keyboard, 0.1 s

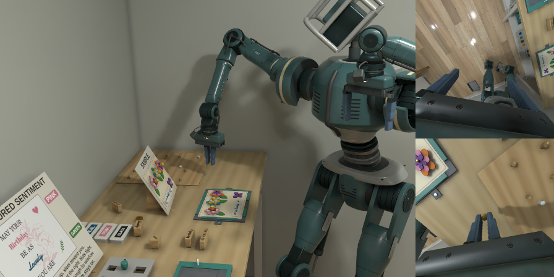R -18 718 1805, -1 100 1, -86 -2 51, 12. L 395 382 1203, 0 100 0, -65 0 76, 110. Base. Camera 790, -1 33 95, 100 4 0

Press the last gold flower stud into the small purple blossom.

R> d3 f1 s23 q2 x12
